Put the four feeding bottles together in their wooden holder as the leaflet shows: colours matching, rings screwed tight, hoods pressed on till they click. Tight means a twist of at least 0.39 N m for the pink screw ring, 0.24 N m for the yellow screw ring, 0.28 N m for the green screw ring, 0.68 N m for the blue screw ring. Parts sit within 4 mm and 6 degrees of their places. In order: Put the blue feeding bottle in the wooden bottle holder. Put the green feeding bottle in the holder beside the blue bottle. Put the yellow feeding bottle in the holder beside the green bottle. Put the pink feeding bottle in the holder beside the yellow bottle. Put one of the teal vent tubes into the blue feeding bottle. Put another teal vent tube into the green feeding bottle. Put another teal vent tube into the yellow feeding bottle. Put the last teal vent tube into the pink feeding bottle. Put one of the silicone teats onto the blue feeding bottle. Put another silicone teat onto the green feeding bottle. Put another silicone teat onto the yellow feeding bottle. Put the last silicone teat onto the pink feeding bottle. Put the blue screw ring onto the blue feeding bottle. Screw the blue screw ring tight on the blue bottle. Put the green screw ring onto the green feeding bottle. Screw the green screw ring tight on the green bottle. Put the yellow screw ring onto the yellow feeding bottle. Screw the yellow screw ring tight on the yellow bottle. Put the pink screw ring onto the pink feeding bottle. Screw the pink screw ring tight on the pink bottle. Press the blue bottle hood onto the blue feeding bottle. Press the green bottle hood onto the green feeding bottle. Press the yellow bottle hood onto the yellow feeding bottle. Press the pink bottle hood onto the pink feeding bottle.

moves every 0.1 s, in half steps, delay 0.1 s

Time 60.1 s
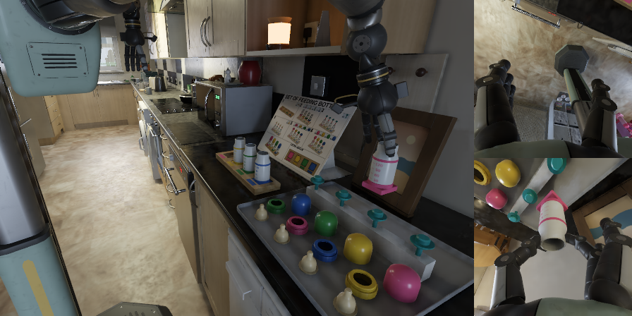C522 R579541386534594491525500597035t500473644i523579644m500525646r477580644e508459338 L393507520499600500564501423126t500576645i523426647m500426647r477426647e321429528

R417450556e496466508
R416460560e499458523
R416464567e501452535
R418468571e501444548
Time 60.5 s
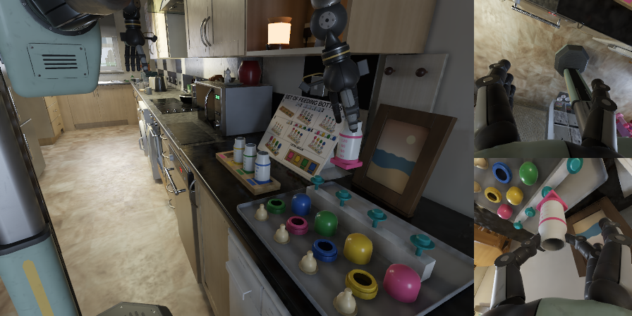C522 R562531399534594491525500597035t500473644i523578645m500525646r477578645e507450341 L393507520499600500564501423126t500576645i523426647m500426647r477426647e321429528

R418472572e499446555
R421478574e497448562
R423480575e493446571
R424482579e490446581
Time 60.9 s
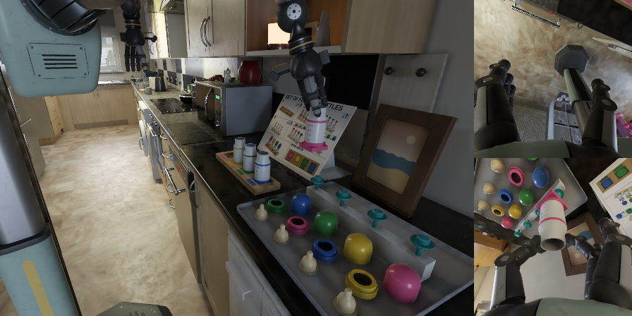C522 R545527415534594491525500597035t500473644i523578645m500525646r477578645e506438354 L393507520499600500564501423126t500576645i523426647m500426647r477426647e321429528

R425486581e487452584
R429488581e482458588
R429492581e482470588
R432494583e483482590
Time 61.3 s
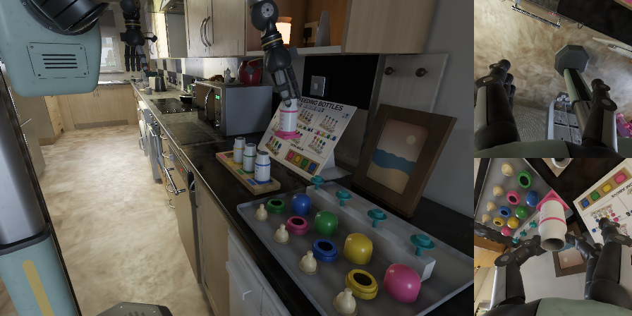C522 R530525433534594490525501597035t500473644i523578645m500525646r477578645e503429372 L393507520499600500564501423126t500576645i523426647m500426647r477426647e321430528

R433498585503500501500e472476595
R435500586e465480595
R437502585e467496593
R439506585e470512591
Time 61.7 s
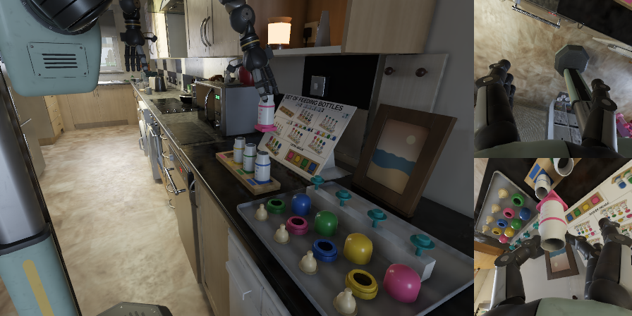C522 R516525452533594491526500597035t500473644i523578645m500525646r477578645e496426393 L393507520499600500564501423126t500576645i523426647m500426647r477426647e321430528

R441512584e466516591
R443516583e462520590
R445518585e457526589
R447526584e453534591
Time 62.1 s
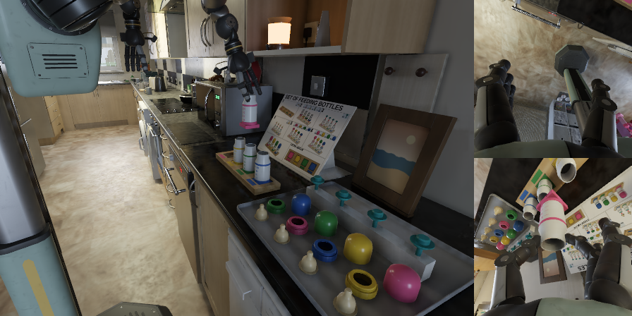C522 R504529472533594491526501597035t500473644i523578645m500525646r477578645e488430412 L393507520499600500564501423126t500576645i523426647m500426647r477426647e321430528

R449532584e448540588
R452540580e448548582
R457548577e445556578
R463562569e445564572
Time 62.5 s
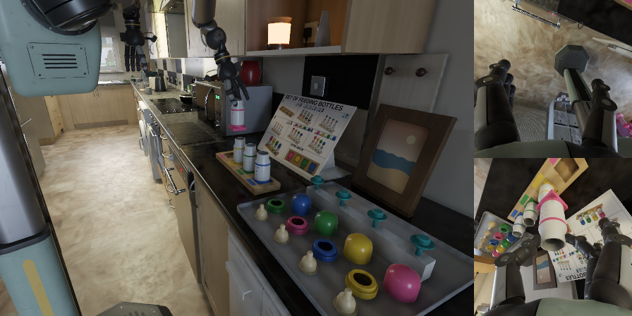C522 R493538491533594490526501597035t500473644i523578645m500525646r477578645e477440431 L393507520499600500564501423126t500576645i523426647m500426647r477426647e321429528

R470572556
R477576541
R488572523
R494554508
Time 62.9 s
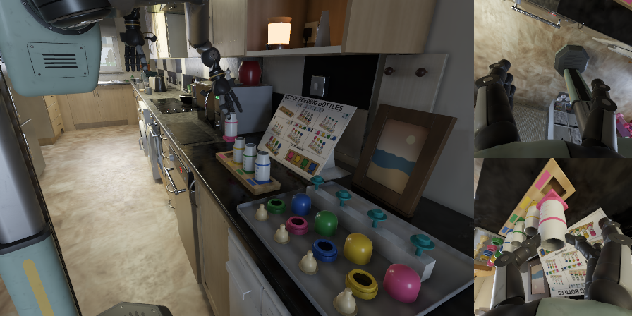C522 R488554501533594491526501597035t500473644i523578645m500525646r477578645e469454441 L393507520499600500564501423126t500576645i523426647m500426647r477426647e321429528

R498538501
R499516498
hold
R501498496
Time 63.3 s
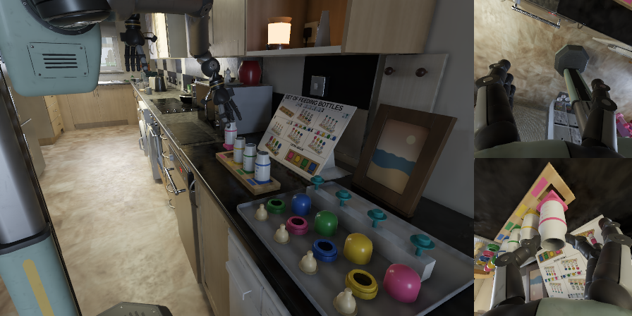C522 R488560502533594491526500597035t500473644i523578645m500525646r477578645e468458442 L393507520499600500564501423126t500576645i523426647m500426647r477426647e321429528

hold
hold
hold
hold
